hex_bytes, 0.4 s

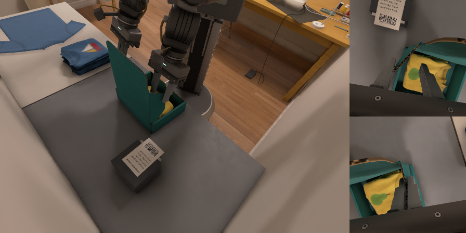R -152 417 526, -28 94 -20, -61 -1 79, 3. L -5 419 373, -22 94 -25, -74 1 67, 44. Base. Camera 625, 8 82 57, 99 -10 0

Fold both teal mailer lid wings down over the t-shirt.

81E7EC80D800800800F4281E7F680B8008008009A17C9800800
